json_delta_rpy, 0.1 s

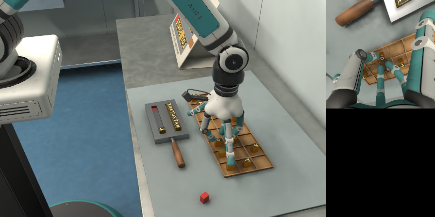R 590 -111 57, -4 -1 -100, 97 23 -4, 25, tips 0 -21 146, 110 -36 132, 12 17 146, -12 16 147, -112 -36 130. Base. Camera 345 -717 656, 11 78 -61, 98 -17 -4

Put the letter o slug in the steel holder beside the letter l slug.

{"arm": {"position": {"x": 0.0, "y": 3.6, "z": -4.0}}}
